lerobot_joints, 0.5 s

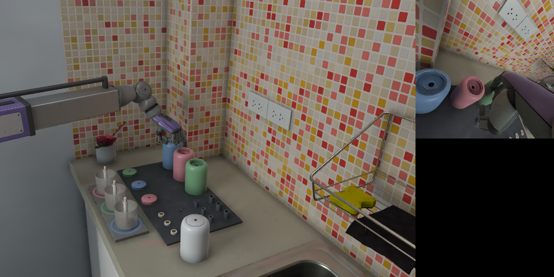R joints 7 91 259 -29 -69 54, 856 -172 149, -2 0 -100, 56 -83 -1, 8, tips 18 28 104, 18 67 105, 7 36 86, -9 31 78, -18 32 70. Torso joints 656. Base. Camera -36 -1105 746, 70 59 -40, 66 -75 5
{"j1.pos": 6.9, "j2.pos": 91.2, "j3.pos": 259.3, "j4.pos": -29.3, "j5.pos": -68.7, "j6.pos": 54.5, "grip.pos": 8, "thumb_x.pos": 17.9, "thumb_y.pos": 28.5, "thumb_z.pos": 104.2, "index_x.pos": 17.8, "index_y.pos": 66.6, "index_z.pos": 104.8, "middle_x.pos": 6.5, "middle_y.pos": 36.1, "middle_z.pos": 86.5, "ring_x.pos": -8.7, "ring_y.pos": 31.3, "ring_z.pos": 78.1, "little_x.pos": -18.5, "little_y.pos": 32.0, "little_z.pos": 70.0, "t1.pos": 656.1, "forward.pos": 0.0, "left.pos": 0.0, "turn_left.pos": 0.0}

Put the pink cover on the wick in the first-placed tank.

{"j1.pos": 8.1, "j2.pos": 90.5, "j3.pos": 306.8, "j4.pos": -28.4, "j5.pos": -65.7, "j6.pos": 52.1, "grip.pos": 8, "thumb_x.pos": 17.9, "thumb_y.pos": 28.1, "thumb_z.pos": 104.1, "index_x.pos": 17.7, "index_y.pos": 66.5, "index_z.pos": 104.7, "middle_x.pos": 6.5, "middle_y.pos": 36.3, "middle_z.pos": 86.7, "ring_x.pos": -8.6, "ring_y.pos": 30.7, "ring_z.pos": 77.7, "little_x.pos": -17.9, "little_y.pos": 31.6, "little_z.pos": 69.6, "t1.pos": 656.1, "forward.pos": -0.1, "left.pos": -0.1, "turn_left.pos": 0.0}
